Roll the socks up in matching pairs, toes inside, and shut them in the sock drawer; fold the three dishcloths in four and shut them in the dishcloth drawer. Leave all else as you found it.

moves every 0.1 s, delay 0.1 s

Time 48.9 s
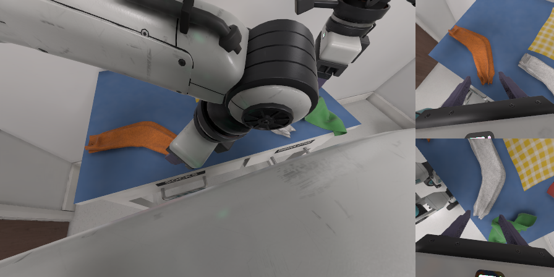C558 R561572319500600500543500590084e625526285 L486577288459587528555500583083e441499273 E481558

L500500500500500500500
hold
hold
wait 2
L500500500500497499500
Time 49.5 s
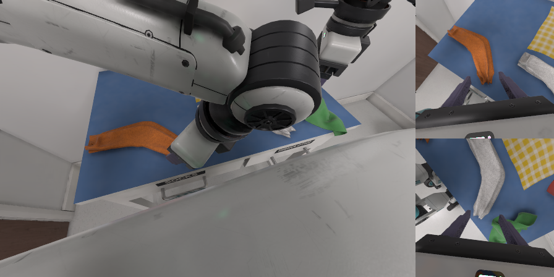C558 R562572319500600500544500590084e625526285 L486577288459587528556500583083e442499273 E481558

L500501500501494498496
L500502500501491497500
L500501500501490496493
L500501501502489496500
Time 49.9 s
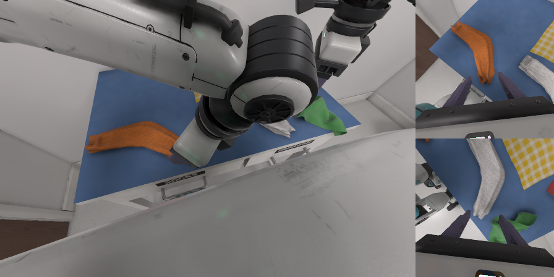C558 R561572319500600500544500590084e625526285 L486578288459588524547497588076e441500273 E481558

L500502500502488496500
L500502500501487495500
L500501500502486495496
L500501500502486495500
